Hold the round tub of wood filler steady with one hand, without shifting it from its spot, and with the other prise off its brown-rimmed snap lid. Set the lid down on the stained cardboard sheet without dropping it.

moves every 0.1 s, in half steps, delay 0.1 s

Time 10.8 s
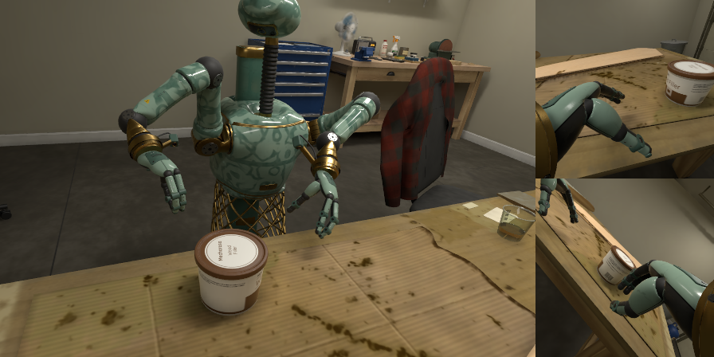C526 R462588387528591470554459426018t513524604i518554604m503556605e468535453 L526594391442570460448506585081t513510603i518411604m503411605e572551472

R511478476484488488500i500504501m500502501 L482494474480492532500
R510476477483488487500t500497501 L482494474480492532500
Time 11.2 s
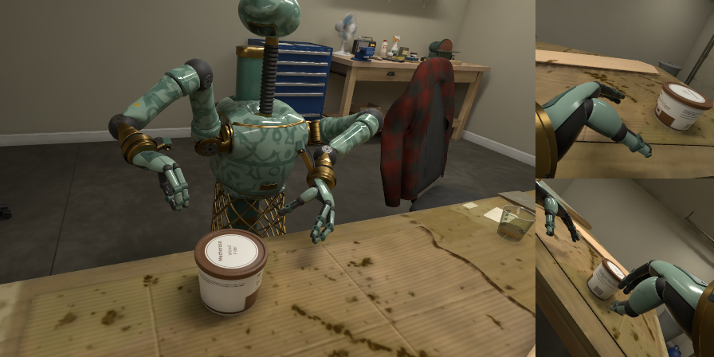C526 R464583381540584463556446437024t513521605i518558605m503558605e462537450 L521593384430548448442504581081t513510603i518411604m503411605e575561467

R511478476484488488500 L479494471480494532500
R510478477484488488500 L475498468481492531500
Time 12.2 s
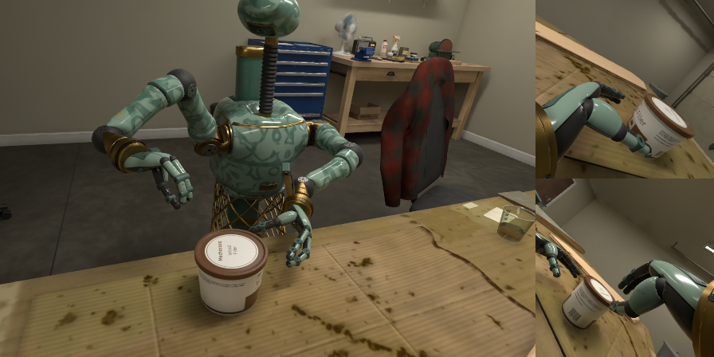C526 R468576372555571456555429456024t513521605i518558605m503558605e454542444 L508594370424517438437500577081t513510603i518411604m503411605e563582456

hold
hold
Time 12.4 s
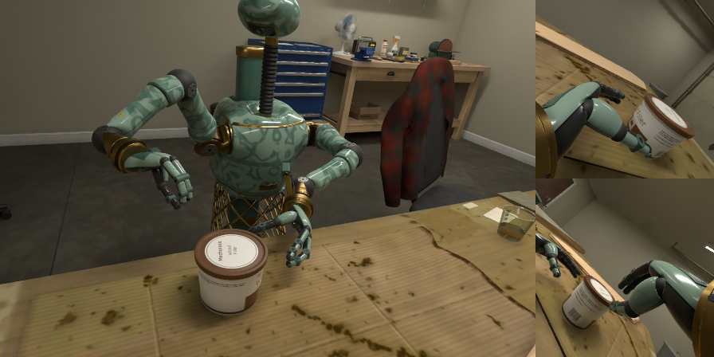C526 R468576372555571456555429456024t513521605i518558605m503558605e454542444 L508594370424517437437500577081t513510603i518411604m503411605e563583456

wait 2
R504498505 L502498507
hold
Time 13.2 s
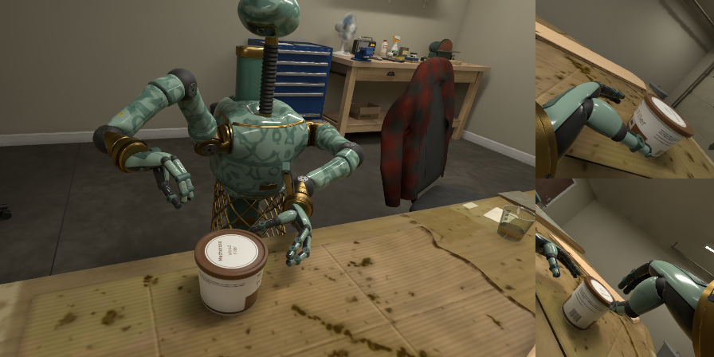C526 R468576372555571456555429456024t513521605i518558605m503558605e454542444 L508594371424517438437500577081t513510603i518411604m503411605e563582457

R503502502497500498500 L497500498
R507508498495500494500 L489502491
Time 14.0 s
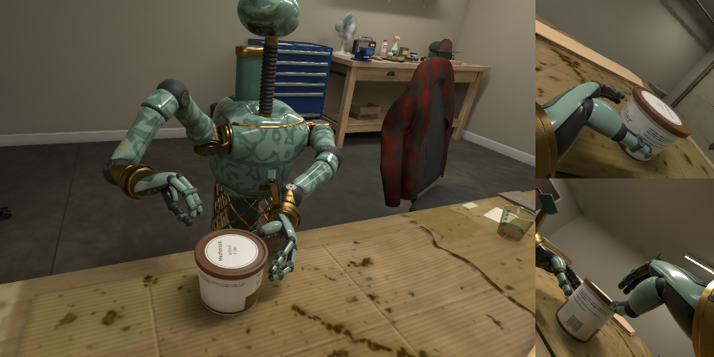C526 R473582368566553447542415467024t513521605i518558605m503558605e450547439 L500596362424517438437500577081t513510603i518411604m503411605e548585455

R515512497489500489500 L496500502i500506501m500505500
R510508497493500492500 Lt500494500i500505500m500505500
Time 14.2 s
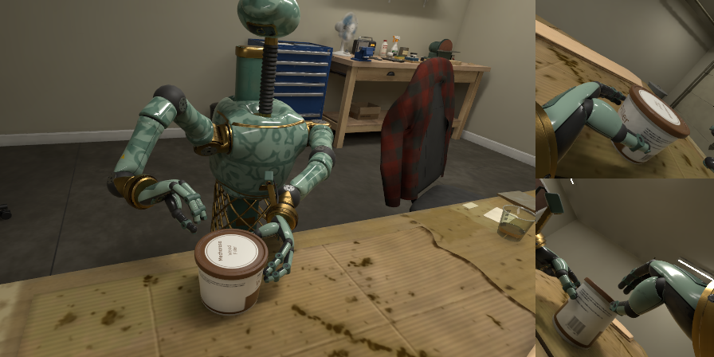C526 R475584367569547444537412471024t513521605i518558605m503558605e449550437 L499596361424517438437500577078t513506604i518416605m504415605e545586455

R506504499496500495500 Li500501500m500505500
Lt500495500i500499500m500505500
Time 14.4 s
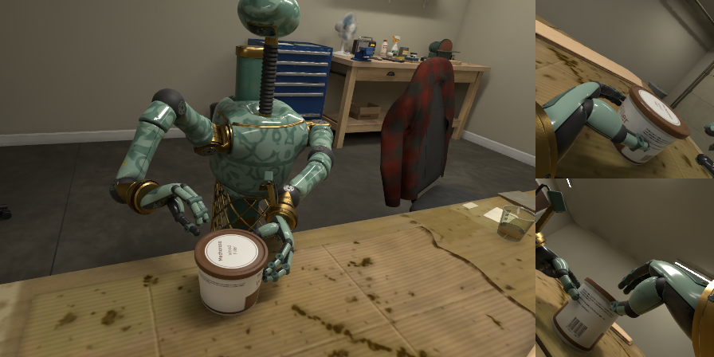C526 R476585367570544444535410473024t513521605i518558605m503558605e449552436 L499596361424517437437500577073t513503604i518417605m504418605e544586455

R501500506 Lt500495500m500505500
Lt500498500i500502500m500501500
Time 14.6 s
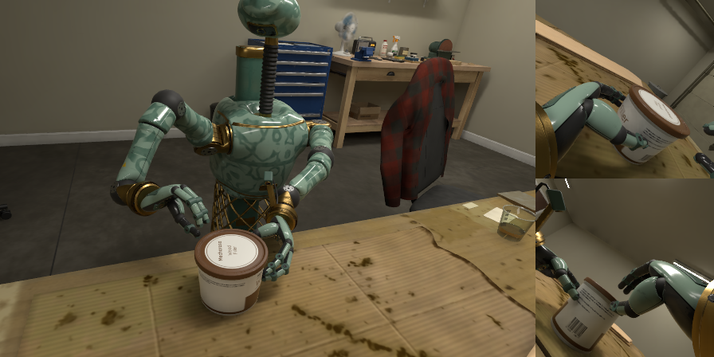C526 R476585367570543443534410473024t513521605i518558605m503558605e448552435 L499596361424517437437500577071t513501604i518416605m504420605e543586455

Lt500495501i500506501m500501500
R508502496498500499500 Lt500494501i500506501m500502500
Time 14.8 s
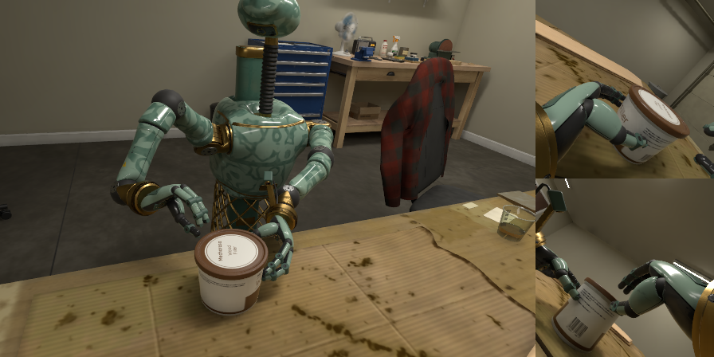C526 R476585367570543443534410473024t513521605i518558605m503558605e448552435 L499596361424517437436500577070t513500604i518416605m503420605e543586455

R518508486495500494500 Lt500493501m500503500
R521510483493500492500 Li500505501
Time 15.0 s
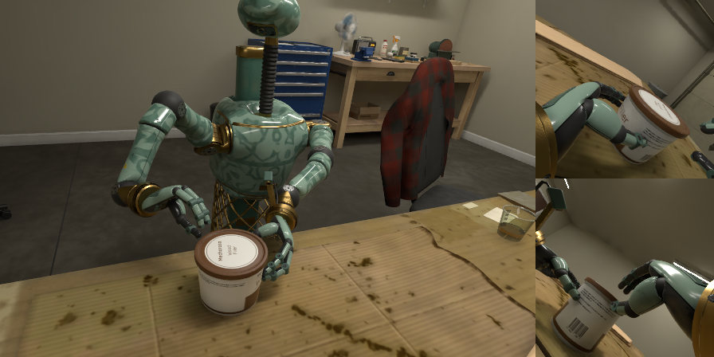C526 R477585366571542443533409474024t513521605i518558605m503558605e449553435 L499596361424517437437500577068t513499605i518417605m503420605e543586455

R518506486495500494500
R513500493
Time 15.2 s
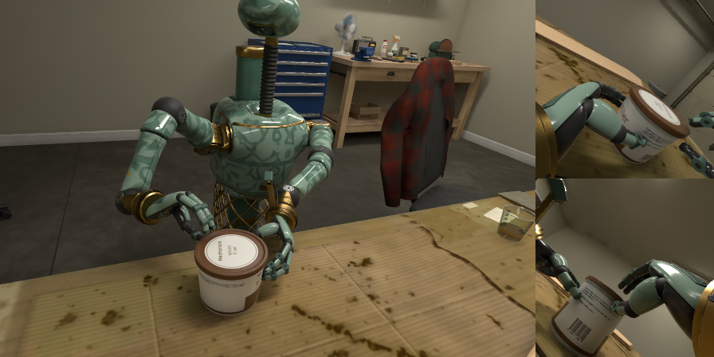C526 R479586363572539442530408476024t513521605i518558605m503558605e449556432 L499596361424517437436500577067t513499605i518418605m503421605e543586455

R506498499498500499500
R503500502
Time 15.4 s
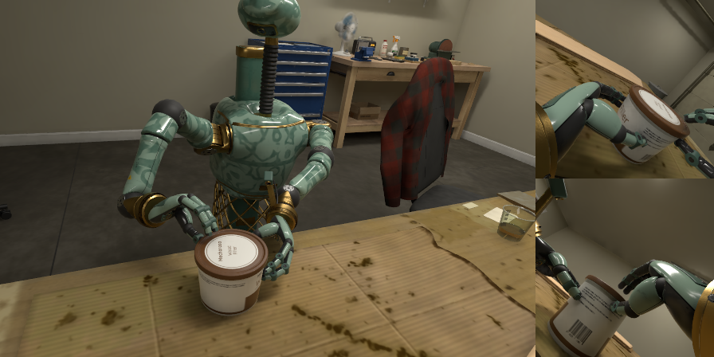C526 R480586363572538442529407476025t513520605i518558605m503558605e450557432 L499596361424517437436500577067t513499605i518417605m503421605e543586455

hold
hold
R504496501
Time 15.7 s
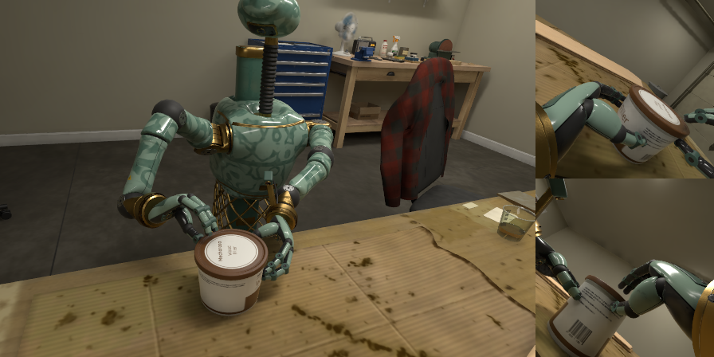C526 R480586363572537442529407477025t513520605i518558605m503558605e450557431 L499596361424517437436500577067t512499605i518417605m503421605e543586455

R506494499t500501500
R506494499
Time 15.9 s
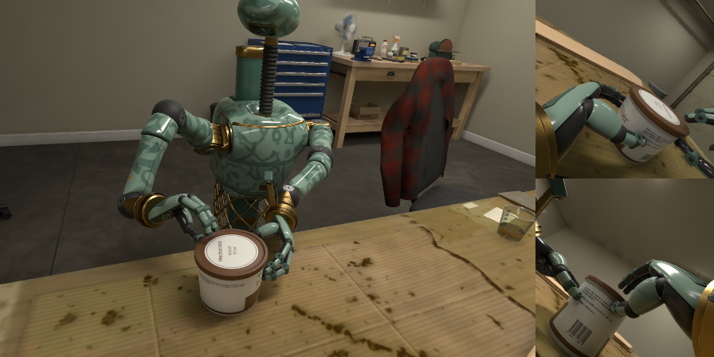C526 R480586363572537442529407477025t513520605i518558605m503558605e450557432 L499596361424517437436500577067t513498605i518417605m503421605e543586455

R506494502
R506494502t501504499
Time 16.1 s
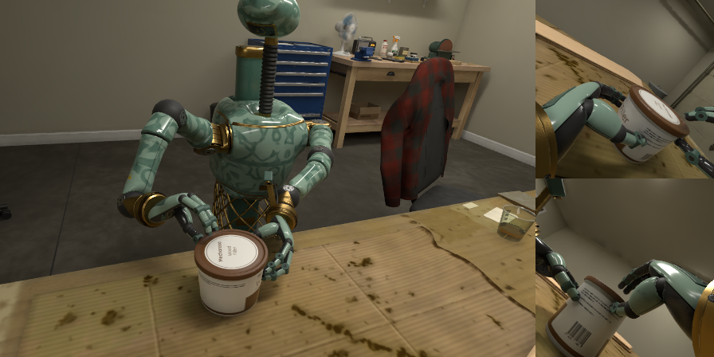C526 R480586362572538442529407476027t512518605i518558605m503558605e450557432 L499596361424517437436500577066t513498605i518417605m503421605e543586455

R506494502t501505499
R505494504t501506499
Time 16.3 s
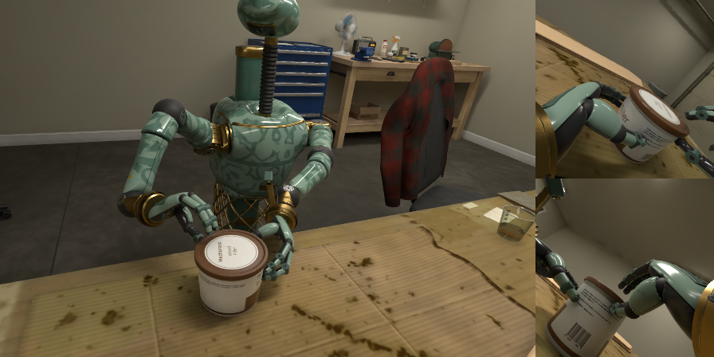C526 R481585362572538442529407476028t512517605i518558605m503558605e450556432 L499596361424517437436500577066t513498605i518417605m503421605e544586455

R505494504t502507499
R505494504t502508499
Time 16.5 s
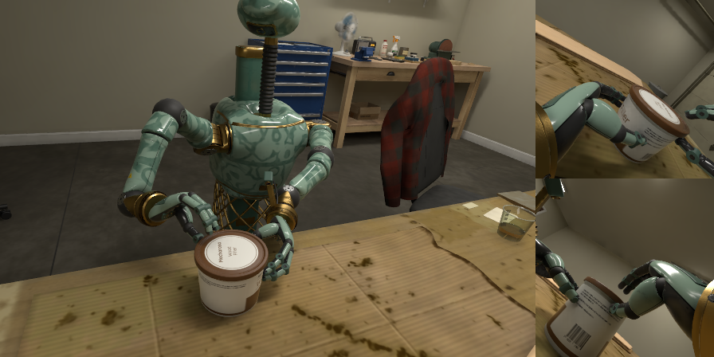C526 R481585362572538442529407476027t512518605i518558605m503558605e450556432 L499596361424517437436500577066t513497605i518417605m503421605e544586455

hold
Rt502508499 Lt501497500i500505501m500503500
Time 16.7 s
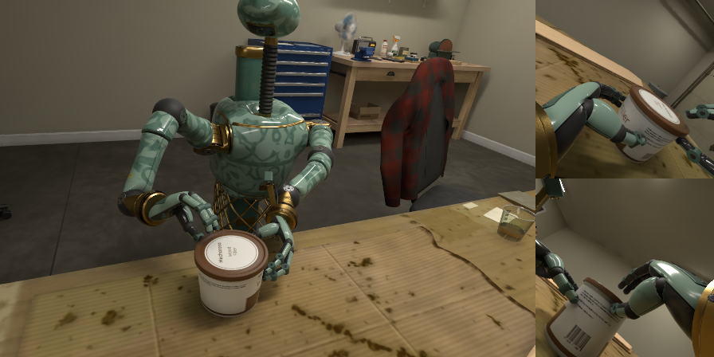C526 R481585362572538442529407476027t512518605i518558605m503558605e450556432 L499596361424517437436500577065t513497605i518417605m503421605e544586455

R505494504t502508499
hold
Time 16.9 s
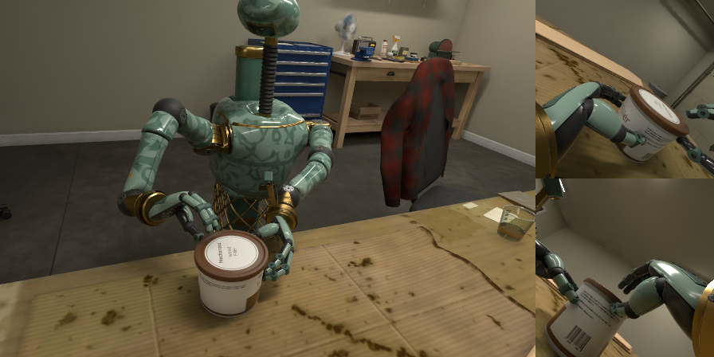C526 R481585362572538442529407476026t512519605i518558605m503558605e450556432 L499596361424517437436500577065t513497605i518417605m503421605e544586455

Rt503508499
Rt503509499
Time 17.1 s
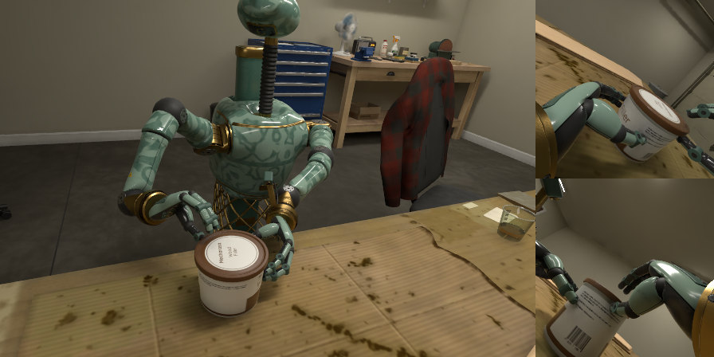C526 R481584362572538442529407476025t512520605i518558605m503558605e450556432 L500596361424517437436500577065t513496605i518417605m503421605e544586455

Rt503509498
hold
Lt500498500
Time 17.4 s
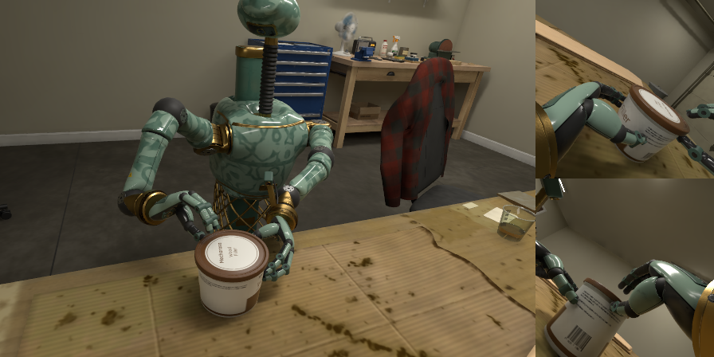C526 R481584362572538442529407476024t512521605i518558605m503558605e450556432 L500596361424517437436500577065t513496605i518417605m503421605e544586455

hold
Lt499498500
Lt499496500i500507501
R502494504
hold
L497500510i500506501
R504494505
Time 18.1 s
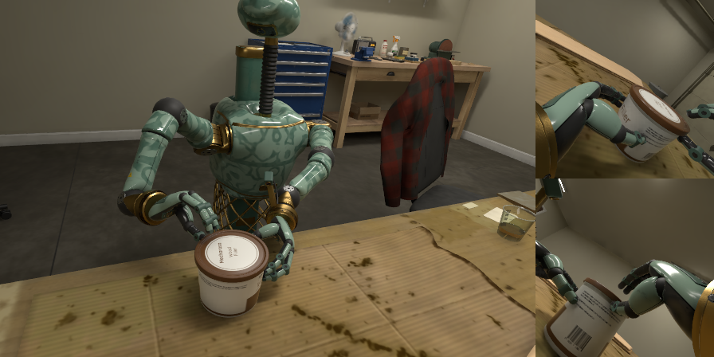C526 R481584362572538442529407476024t513521604i518558605m503558605e450556432 L500596361424517437436500577064t513496605i518418605m503421605e544586455

R502494507 L496500512
hold
Rt503508499 L496502512
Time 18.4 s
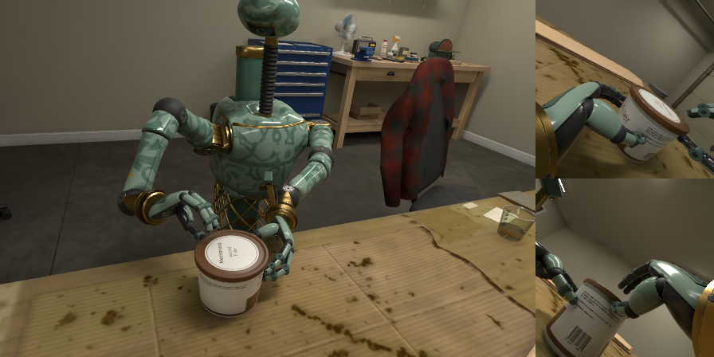C526 R481584362572538442529407476024t513521604i518558605m503558605e450555432 L499596361424517437436500577064t513496605i518418605m503421605e544586455

R503496502t502505499 Lt500497500i500505501m500502500
hold
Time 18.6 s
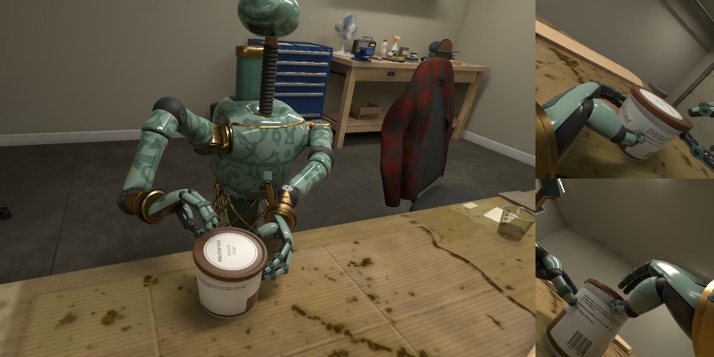C526 R481584362572538442529407477021t514524604i518558605m503558605e450555432 L499596361424517437436500577061t513494605i518418605m503421605e544586455

R502498504t501504500 L497500510
Rt501503500
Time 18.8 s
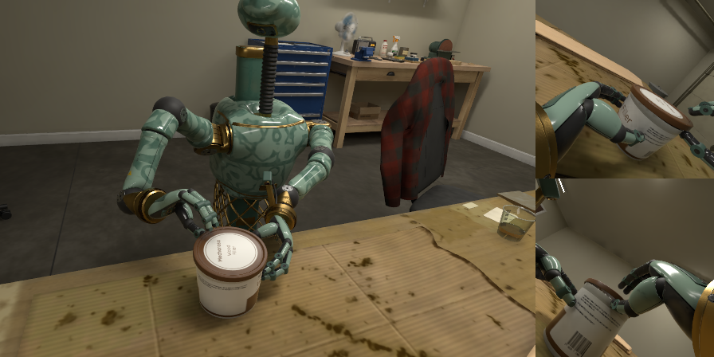C526 R480584362572538442529407477021t514524604i518558605m503558605e450555432 L499596361424517437436500577061t513493605i518418605m503421605e544586455

hold
Rt500501500
